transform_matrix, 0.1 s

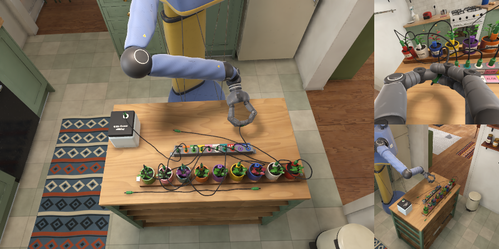R 804 -224 1006, 86 -30 -42, -42 -87 -25, 0, tips 0 -10 158, 15 -4 157, -15 14 161. Base. Camera 1198 -736 2071, -45 23 -87, 52 85 -4
matrix: 0.290 -0.423 0.858 0.804 -0.387 -0.872 -0.300 -0.224 0.876 -0.245 -0.416 1.006; gripper: 0.000; thumb: 0.000 -0.010 0.158; index: 0.015 -0.004 0.157; middle: -0.015 0.014 0.161
base: 0.000 0.000 0.000

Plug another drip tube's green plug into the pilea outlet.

matrix: 0.499 -0.347 0.794 0.801 -0.494 -0.867 -0.069 -0.202 0.712 -0.358 -0.604 1.006; thumb: 0.000 0.012 0.142; index: 0.015 -0.015 0.148; middle: -0.015 -0.010 0.146
